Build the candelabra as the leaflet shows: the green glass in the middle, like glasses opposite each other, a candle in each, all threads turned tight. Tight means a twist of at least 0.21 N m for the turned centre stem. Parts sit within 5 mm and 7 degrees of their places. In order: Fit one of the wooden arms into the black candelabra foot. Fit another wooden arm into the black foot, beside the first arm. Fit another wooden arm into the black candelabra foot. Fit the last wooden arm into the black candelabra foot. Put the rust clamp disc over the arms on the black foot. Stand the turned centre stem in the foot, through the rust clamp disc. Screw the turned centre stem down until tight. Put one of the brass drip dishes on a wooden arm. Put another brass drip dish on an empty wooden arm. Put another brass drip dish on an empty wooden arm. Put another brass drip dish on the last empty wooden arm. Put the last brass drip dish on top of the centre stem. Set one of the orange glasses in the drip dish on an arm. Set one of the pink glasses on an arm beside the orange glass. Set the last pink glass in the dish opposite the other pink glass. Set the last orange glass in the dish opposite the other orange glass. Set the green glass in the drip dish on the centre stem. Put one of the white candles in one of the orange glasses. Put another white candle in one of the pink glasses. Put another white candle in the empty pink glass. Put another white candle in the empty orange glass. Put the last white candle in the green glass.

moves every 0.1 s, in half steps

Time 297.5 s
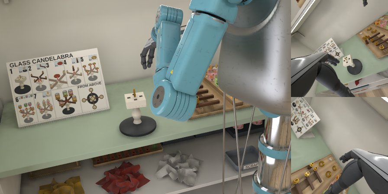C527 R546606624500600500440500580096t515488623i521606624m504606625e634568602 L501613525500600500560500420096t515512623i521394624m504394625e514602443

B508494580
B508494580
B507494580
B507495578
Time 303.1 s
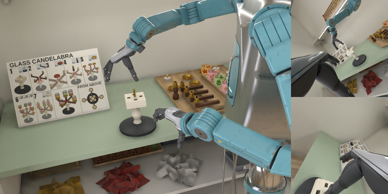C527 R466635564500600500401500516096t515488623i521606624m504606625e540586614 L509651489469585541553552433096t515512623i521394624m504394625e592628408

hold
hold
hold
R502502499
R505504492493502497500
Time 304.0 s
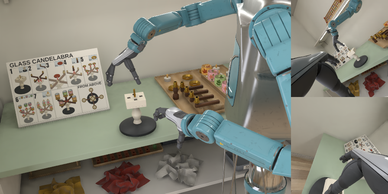C527 R469637557505598482402509518096t515488623i521606624m504606625e542589615 L509651489467584543552554433096t515512623i521394624m504394625e592628408

R530506443445514485500
R533500437436516481500
R532488435429520476500
R532472438422526473500
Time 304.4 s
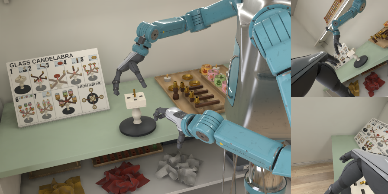C527 R476636542513578439408532521096t515488623i521606624m504606625e547596616 L509651489467584543552554433096t515512623i521394624m504394625e592628408

R527456445414532469500
R521442458407536464500
R511428479403540459500
R499418506399544455500
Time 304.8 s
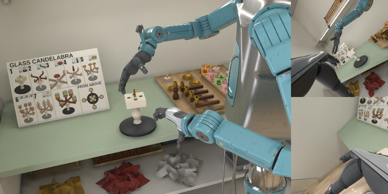C527 R480621531503519402426566510096t515488623i521606624m504606625e557604618 L509651489467584543552554433096t515512623i521394624m504394625e592628408

R489414535396548452500
R479418568393552447500
R473428600389552444500
R471446631387554444500
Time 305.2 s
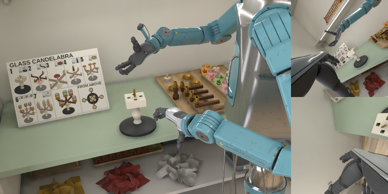C527 R474601546460450423453583470096t515488623i521606624m504606625e571611621 L509651489467584543552554433096t515512623i521394624m504394625e592628408

R476470657387556444500
R485496675385556445500
R498520685385556445500
R516544688386556446500
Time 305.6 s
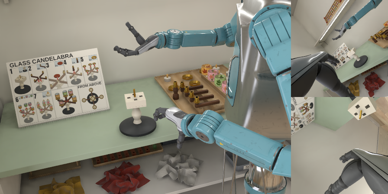C527 R469599586418443501462554425096t515488623i521606624m504606625e588614623 L509651489467584543552554433096t515512623i521394624m504394625e592628408

R535564681389556451500
R553578667391558455500e572492502
R569584648395558457500
R582588623400558461500
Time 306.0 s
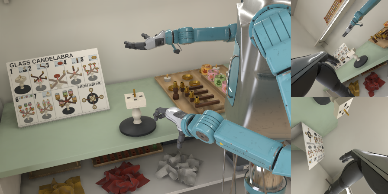C527 R480616625422502562438505422096t515488623i521606624m504606625e604611625 L509651489467584543552554433096t515512623i521394624m504394625e592627408

R592586601407558464500
R595572580412556468500
R589548562419554476500
R579524547426552480500
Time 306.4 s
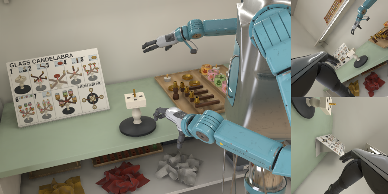C527 R501634643457562565411481460096t515488623i521606624m504606625e615604627 L509651489467584543551554433096t515512623i521394624m504394625e592627408

R569510535434548485500e527468509
R562500520440544488500e525466510
R556494507445540487500e520468509
R549490500450534489500e517470508
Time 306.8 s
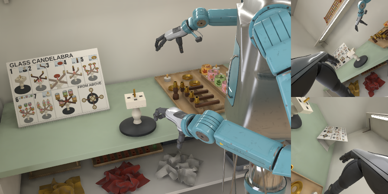C527 R517636647483591539402481501096t515488623i521606624m504606625e621597628 L509651489467584543552554433096t515512623i521394624m504394625e592627408

R541490493456530490500e513472509
R535488488463526490500e510474508
R528486485468522490500e507476507
R524488485473518491500e506480506
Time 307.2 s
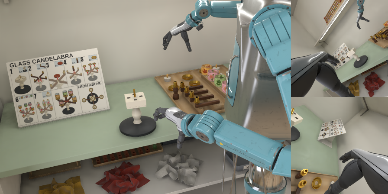C527 R525633644495599512403492525096t515488623i521606624m504606625e623591630 L509651489467584543552554433096t515512623i521394624m504394625e592628408

R519490488480514494500e505484504
R514492492485508495500e504488502
R507494493491506496500e501494502
Re501496502
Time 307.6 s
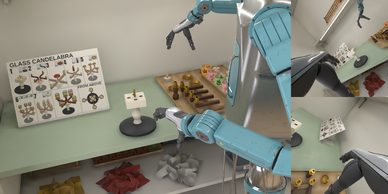C527 R528632641499600501405499532096t515488623i521606624m504606625e624589630 L509651489467584543552554433096t515512623i521394624m504394625e592627408

R502500499
hold
hold
hold
hold
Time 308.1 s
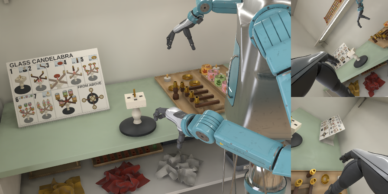C527 R529632641500600500406500533096t515488623i521606624m504606625e624589630 L509651489467584543552554433096t515512623i521394624m504394625e592628408

R503504508500506500500
R508508524502514499500e500518493
R513514536503526498500e498538485
R516522544503536498500e493554478
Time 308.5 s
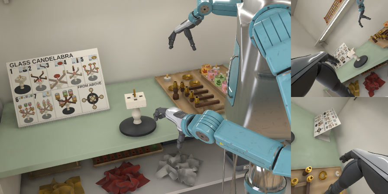C527 R531634647501600502411500546096t515488623i521606624m504606625e624593629 L509651489467584543552554433096t515512623i521394624m504394625e592627408

R517528546503544498500e486564474
R516532544503550498500e476570470
R509536537502554499500e464574466
R499536522500554500500e453574463
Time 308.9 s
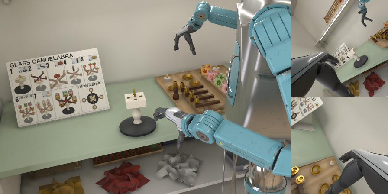C527 R534641655503600502435500576096t515488623i521606624m504606625e619608622 L509651489467584543552554433096t515512623i521394624m504394625e592627408

R489532509499550503500e443570462
R481524500499546503500e440560464
R479518492499540503500e440548469
R478510488499532503500e448536474
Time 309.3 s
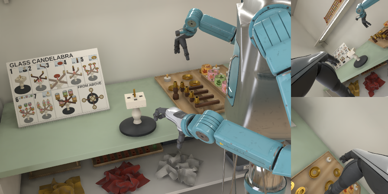C527 R530646655501600500463500593096t515488623i521606624m504606625e607621615 L509651489467584543552554433096t515512623i521394624m504394625e592628408

R481506488499522503500e459524481
R489502493501512502500e475512490
R496500498500506500500e490504495
hold
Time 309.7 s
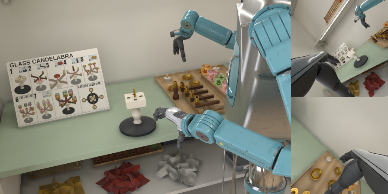C527 R527646654500600500471500596096t515488623i521606624m504606625e601624612 L509651489467584543552554433096t515512623i521394624m504394625e592628408

hold
hold
R510502489t500502501i500498501m500497500
R520508476t500508501i500492501m500492500
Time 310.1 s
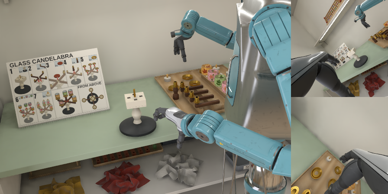C527 R529647652500600500471500596096t515489624i521604625m504604625e601625611 L509651489467584543552554433096t515512623i521394624m504394625e592627408

R532538461500498500500t500511501i500489501m500488500
R541570453t500512500i500488500m500488500
R540590454t500512500i500489500m500488500
R532590461t500512500i500489500m500488500
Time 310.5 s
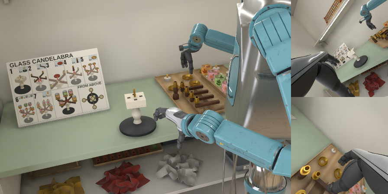C527 R537662642500600500470500596068t515505624i521588626m504589625e612629601 L509651489467584543552554433096t515512623i521394624m504394625e592627408

R522574475t500514500i500488500m500488500
R511552488t500513500i500489500m500488500e517504482
R503528498t500511500i500488500m500488500
Rt500509500i500489500m500488500
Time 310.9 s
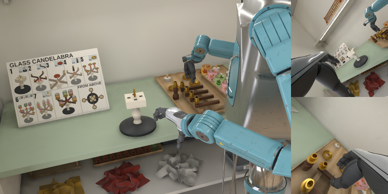C527 R539672640500600500470500596038t515520624i521573626m504573625e617630596 L509651489467584543552554433096t515512623i521394624m504394625e592628408

Rt500508500i500494500m500495500
Rt500502500i500496500m500496500
Rt500503500
R500500500t500505499i500494499m500497499
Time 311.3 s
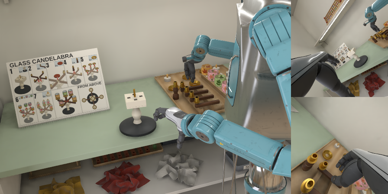C527 R539672640500600500470500596027t515525624i521567626m504568625e617630596 L509651489467584543552554433096t515512623i521394624m504394625e592628408

Rt500501500i500499500m500499500
Rt499500500i500501500
Rt500499500
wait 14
R500514500
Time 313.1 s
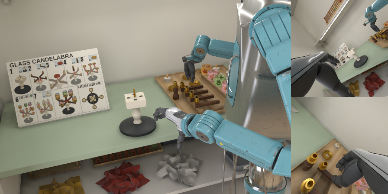C527 R539672640500600500470500596025t515526624i521567625m504567625e617630596 L509651489467584543552554433096t515512623i521394624m504394625e592628408

R500528500
R500542500
R500548500
R500540500
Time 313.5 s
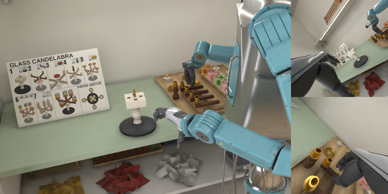C527 R539680640500600500470500596026t515526624i521567625m504567625e616631594 L509651489467584543552554433096t515512623i521394624m504394625e592628408

R500528500t500502500i500497500m500497500
R500516500t500504500i500495500m500495500
R500508500i500495500m500495500
Rt500504500i500495500m500495500
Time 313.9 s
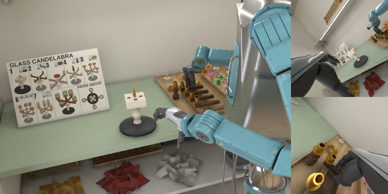C527 R539684640500600500470500596018t515530624i521563625m504563625e616632593 L509651489467584543552554433096t515512623i521394624m504394625e592628408

Rt500503500i500495500m500495500
Rt500503501i500495500m500495500
Rt500503501i500494500m500494500
Rt500499500i500496500m500500499
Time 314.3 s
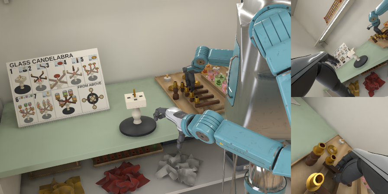C527 R539684640500600500470500596011t515531625i521558626m504558626e616632593 L509651489467584543552554433096t515512623i521394624m504394625e592628408

Rt501510497i500494498m500497498
Rt502520493i499489495m500494497
Rt503528489i499485493m500491496
R500498500t503526489
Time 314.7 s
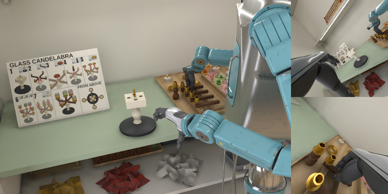C527 R539684640500600500470500596008t515533624i521556625m504557625e616632593 L509651489467584543552554433096t515512623i521394624m504394625e592628408

R500484500t503526490i499484493m501490496
R500466500500498500500
R500452496502494499500
R497446488502490499500e513486520
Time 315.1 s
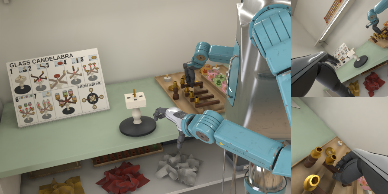C527 R539678640500600501468500595008t516533624i523556625m505557626e617631594 L509651489467584543552554433096t515512623i521394624m504394625e592628408

R490440466502480496500
R482438441504468495500
R474444422504464495500
R469452413504464495500
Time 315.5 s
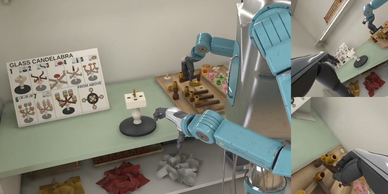C527 R535665628503600504450498586008t516533624i523556625m505557626e619629598 L509651489467584543552554433096t515512623i521394624m504394625e592627408

R464460412504464495500
R458466411503464493500e465504515
R455470410500462493500e451506516
R454474411500462493500
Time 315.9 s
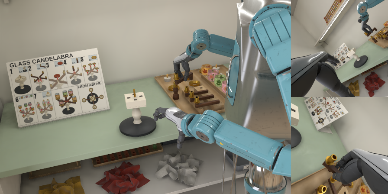C527 R528658611505600507431498572008t516533624i523556625m505557626e611630600 L509651489467584543552554433096t515512623i521394624m504394625e592627408

R450476413503464493500
R448476413503464493500
R445478412500464493500
R441480414499464491500
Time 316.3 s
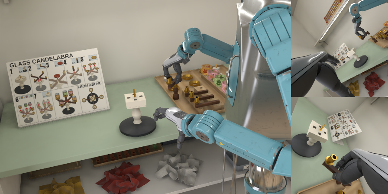C527 R516652590508599512412502547008t516533624i523556625m505557626e595633598 L509651489467584543552554433096t515512623i521394624m504394625e592627408

R441482417501464490500
R439484418502464492500
R435486418499464491500
R432488422499464491500
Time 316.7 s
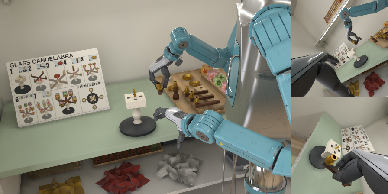C527 R504649574511598515403507525008t516533624i523556625m505557626e575633592 L509651489467584543552554433096t515512623i521394624m504394625e592627408

R431490423499464491500
R429492424499464491500t504526489i497483492
R427498428499464491500e422470469
R429504436499468491500e424460488
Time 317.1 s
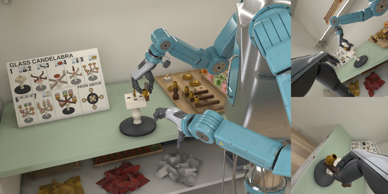C527 R487647556515597520401516495008t516534624i521556625m505557626e557628584 L509651489467584543552554433096t515512623i521394624m504394625e592627408

R446512456499478494500e443462503
R465518475498490497500e469474507
R485514491e490488506
R496506498498500501500e499498506
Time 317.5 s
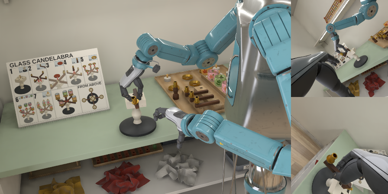C527 R479650549516596521403520484007t517534624i520557625m504556625e548622584 L509651489467584543552554433096t515512623i521394624m504394625e592627408

hold
hold
Rt501525490
hold
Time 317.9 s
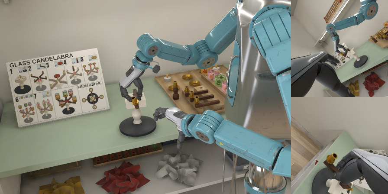C527 R478650549516597520403519484008t517534624i520557625m504556625e548622585 L509651489467584543552554433096t515512623i521394624m504394625e592628408

hold
R503508501499490503500
R504516502498480504500
R504516502498486504500
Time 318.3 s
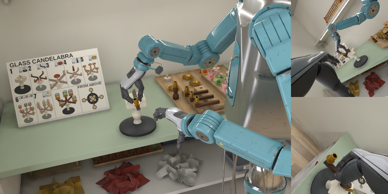C527 R479652549512597521404517476008t517534624i520557625m504556625e550623587 L509651489467584543552554433096t515512623i521394624m504394625e592628408

R502512499
R498506497
R496502493
R493498493496500500500
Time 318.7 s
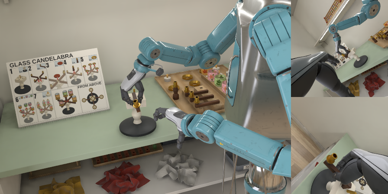C527 R478653548512597520404517475008t517534624i520557625m504556625e551623587 L509651489467584543552554433096t515512623i521394624m504394625e592628408

R494496494490500504500
R499492498483500506500
R502490503478500509500t500525489m500492496
R505494511477500512500
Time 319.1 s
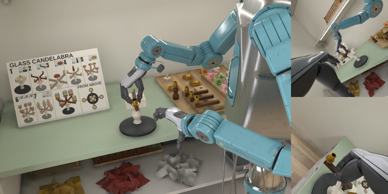C527 R478652548506600507404508474007t517534624i520557625m504556625e554625589 L509651489467584543552554433096t515512623i521394624m504394625e592628408

R506498513478500514500
R507502512482500513500
R508502509486500511500
R505502504
